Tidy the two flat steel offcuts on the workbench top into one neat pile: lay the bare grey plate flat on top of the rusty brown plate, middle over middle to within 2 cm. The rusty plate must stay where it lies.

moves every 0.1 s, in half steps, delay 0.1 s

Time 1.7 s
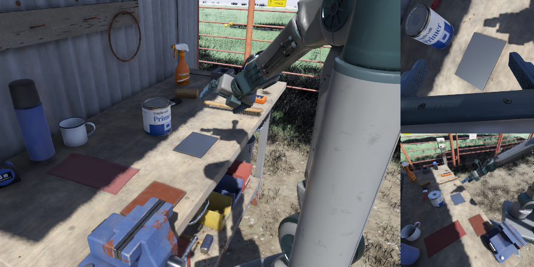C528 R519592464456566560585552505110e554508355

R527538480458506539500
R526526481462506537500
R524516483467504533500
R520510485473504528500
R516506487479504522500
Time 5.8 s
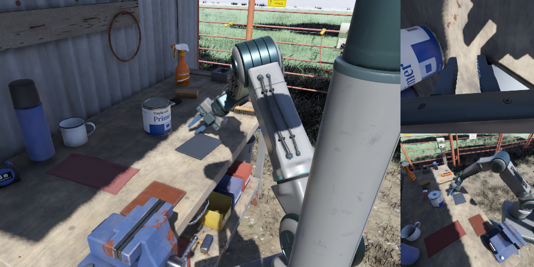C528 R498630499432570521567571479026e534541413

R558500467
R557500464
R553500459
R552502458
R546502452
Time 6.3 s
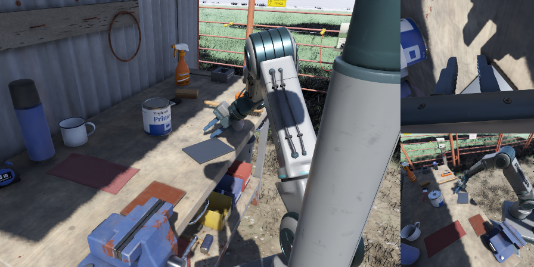C528 R513630490432570521567571479026e542534408

R544502452
R536502452
R529502459
R520502468
R513502478e497494490
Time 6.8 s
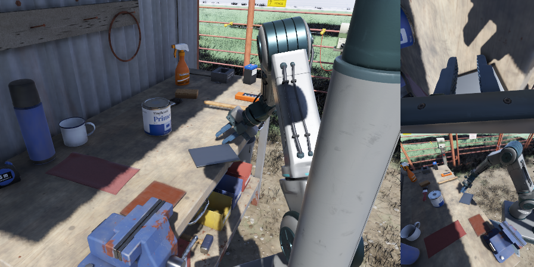C528 R522630480432570521567571479025e545530404

R506502487
hold
R500504497
hold
hold
R502504494
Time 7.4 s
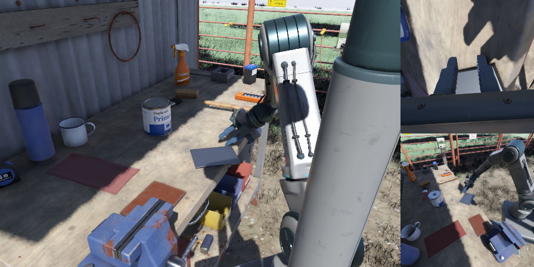C528 R524630477432570521567571479025e545529402

R505504489
R511504478
R515504469
R517504463
R517504463
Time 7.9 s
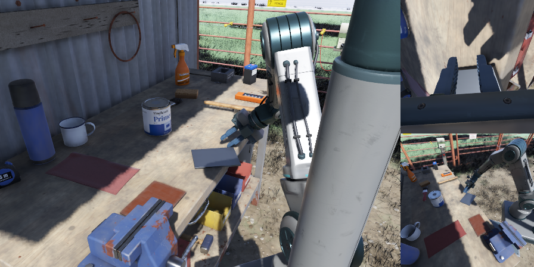C528 R526629474432570521567571479025e546527401

R515504462
R512504462
R509504470
R505502479
R505496489500498503500
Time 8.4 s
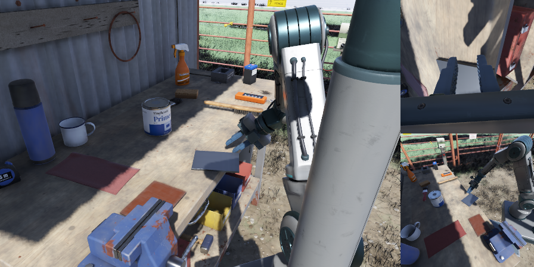C528 R529630465432570522567571479026e548524396

R508488496501498508500
R512480494504494518500
R516476487506492526500
R519484469508490533500
R520492458509490536500
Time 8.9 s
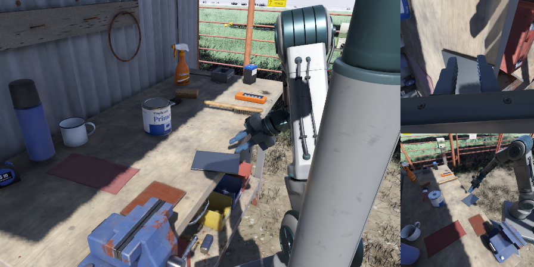C528 R532626463424562521560578483026e552524397

R520498451508488537500
R519498449508488537500
R519502449507488539500
R519506452508490537500
R515520464507492539500
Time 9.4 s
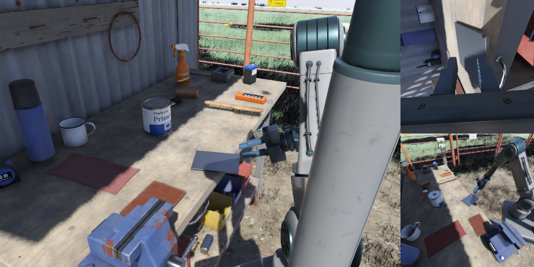C528 R537625451407533516533594494026e563530405

R509534477506494536500
R499540492504498532500
R486536500504500525500
R470522504503500517500
R459510506
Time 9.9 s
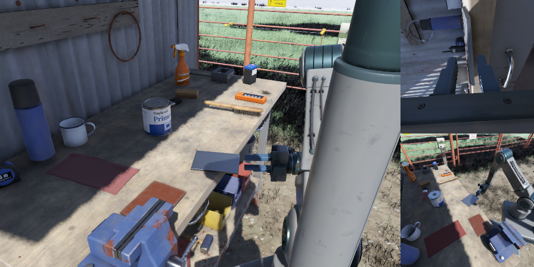C528 R538632446401504514504600499026e574547418

R455500508
R457498506500500500500e472498505
R467498506
R479500502
R490500500
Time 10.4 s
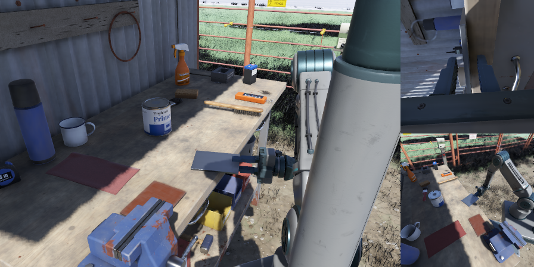C528 R528633448401500514500600500026e569548421

hold
hold
hold
R500500500502500501474
hold
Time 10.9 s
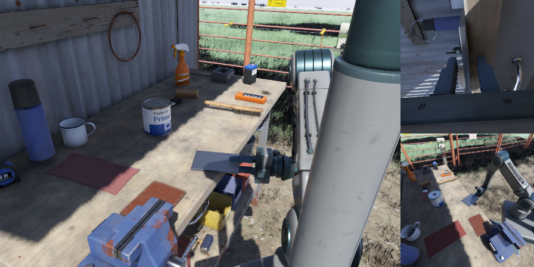C528 R526633448401500514500600500014e568548421

hold
R502500501500500500500
hold
R500494500501500498500
R500486500501500496500
R498472499500498493500
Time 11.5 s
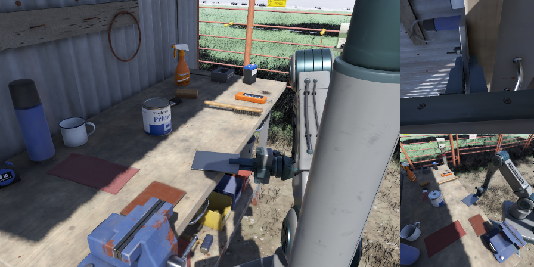C528 R526632448401502514502600499006e568547420

R495456497500496490500
R487446491499492487500
R480440486499486484500
R471442482499480480500
R466444479499476477500
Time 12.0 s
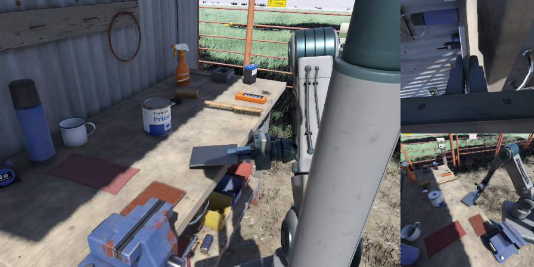C528 R524622446401516506516599499006e563535410

R461448475500476476500
R458450473500474476500
R456454472503474475500
R456456472505474476500
R455458470503474478500
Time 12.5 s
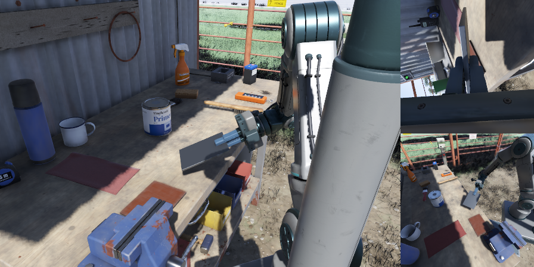C528 R513610438411543483543590508006e552520390

R452462468505472479500
R449464464507470480500
R447466460508470481500
R448470459506468485500
R447474457506466487500
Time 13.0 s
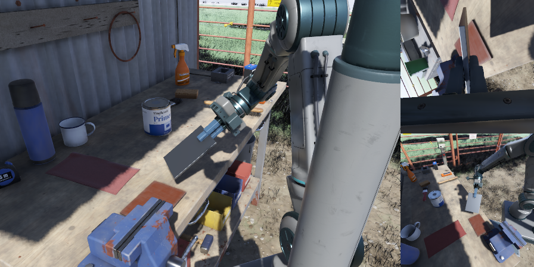C528 R500602429429561465556579526006e547515379

R446480455504464491500
R446482452505464493500
R450488450502462497500
R450492453502462501500
R450498453499462502500
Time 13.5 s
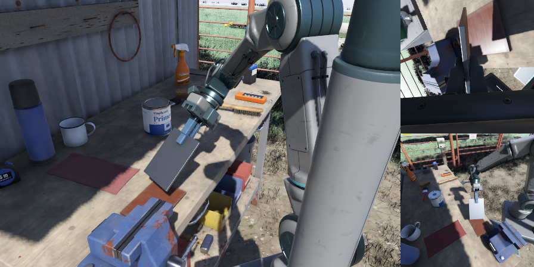C528 R487600417449568447549573547006e541514376

R450500453499462502500
R455504453499462502500
R460506459498466503500
R469504471498476503500
R481502482496486502500
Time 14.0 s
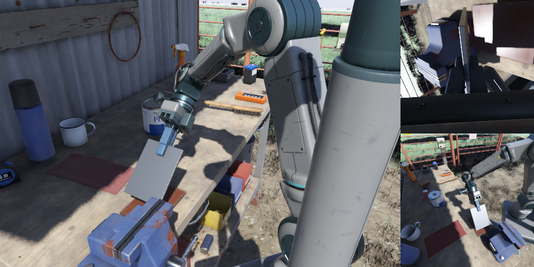C528 R476601407467568435533573560006e534517379

R491498491
R500496497
hold
hold
hold
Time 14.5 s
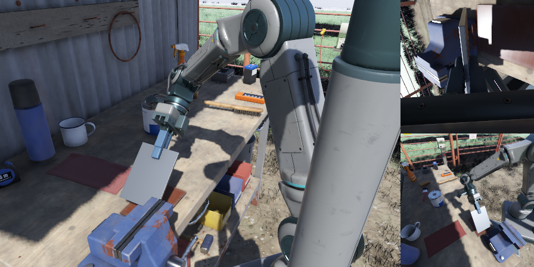C528 R475602405468568434531574560006e534517380

R500508500
R498522499
R498538499
R498542499
R501532498497502500500
R500516500
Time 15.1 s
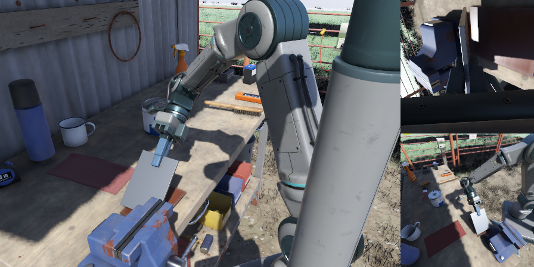C528 R474610405468568434531574560006e531520383

R502504501
hold
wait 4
R501494498
hold
hold
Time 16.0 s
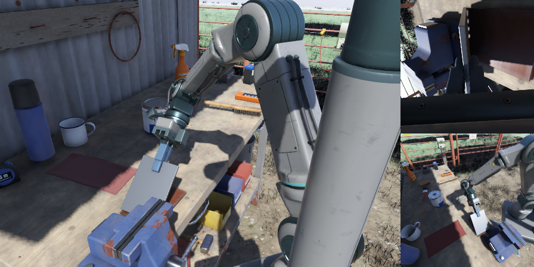C528 R475611405468568434532573560006e531520383

hold
R501498498500500500540
R501498498500500500540
R501498498499500502540
R500500500499500502533
hold
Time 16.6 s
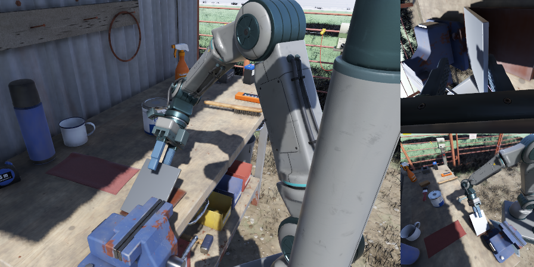C528 R475611405468568434532573560052e531520383

hold
R500498500
R502504501
R502510504
R504522508
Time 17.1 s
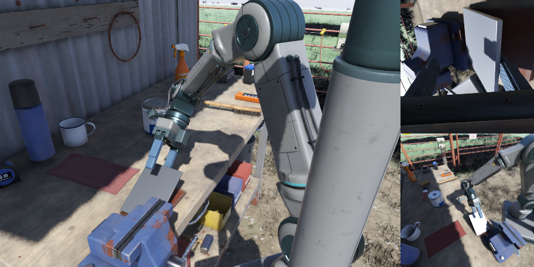C528 R475613405468568434532574560076e531520384

R506530512
R508534513
R506532512
R508528513
R510524514
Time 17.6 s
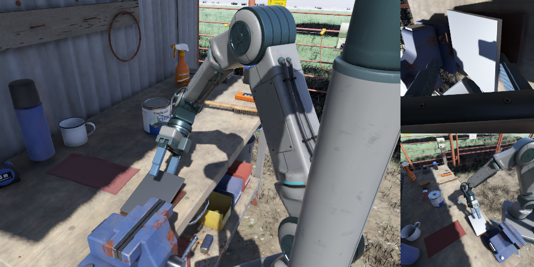C528 R476621408468568434532574560076e529523389

R512516518
R511508520
R511502523500500500500
R513498524
R516486529
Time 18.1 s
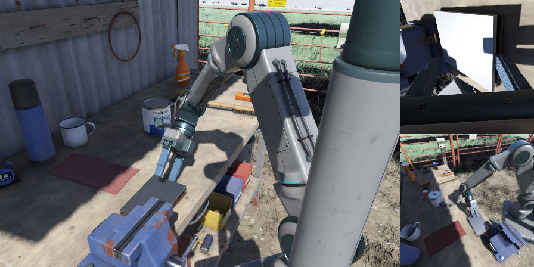C528 R479623413468567434532574559075e529526393

R520472531
R521446537
R522424538
R523410541
R522410538
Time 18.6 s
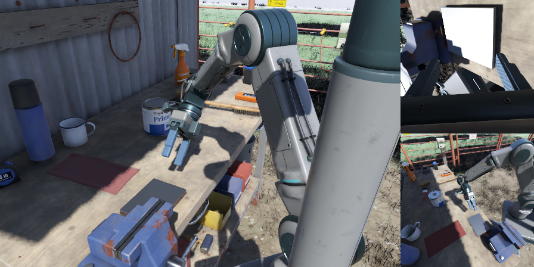C528 R483611421467568434532574560075e532525392

R517428532
R512450521
R505476511
hold
R500500500
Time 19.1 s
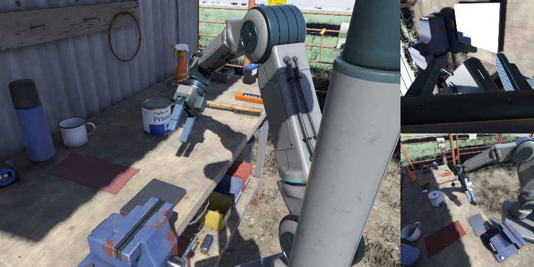C528 R487597428467568434532574560075e535523391

hold
hold
hold
hold
hold
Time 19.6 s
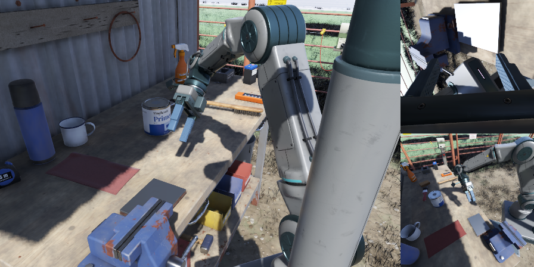C528 R487597428467567434532574560075e535523391

hold
hold
